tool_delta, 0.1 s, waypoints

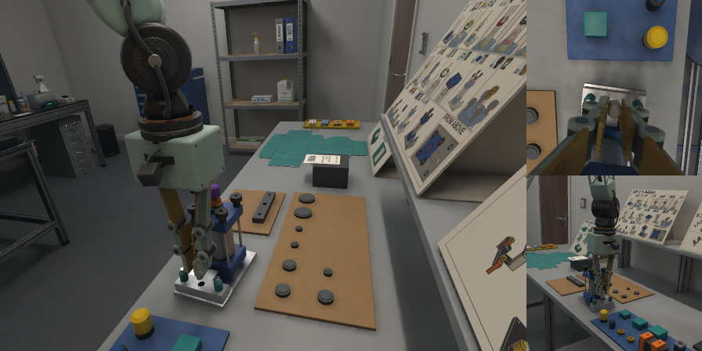R -141 355 428, 0 100 0, -93 0 37, 17. Camera 1248, -2 42 91, 100 5 0

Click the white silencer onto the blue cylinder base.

R500500504500500500492
